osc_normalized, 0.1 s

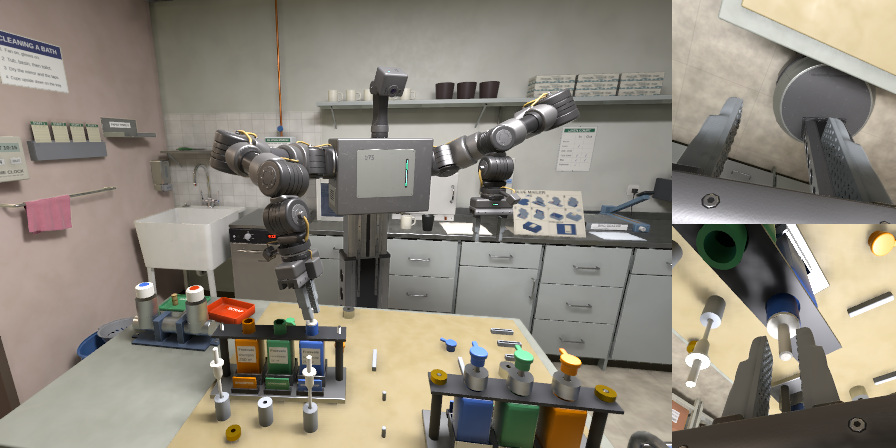R 615 -334 196, 14 20 -97, -83 56 0, 20. L 399 236 261, 0 0 -100, -18 -98 0, 60. Base. Camera 1252 -407 553, -95 19 -25, 20 98 0

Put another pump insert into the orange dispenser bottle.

[0.007, -0.038, 0.065, 0.001, 0.000, -0.028, 0.64, 0.000, 0.000, 0.000, 0.000, 0.000, 0.000, -0.09, 0.000, 0.000, 0.000]
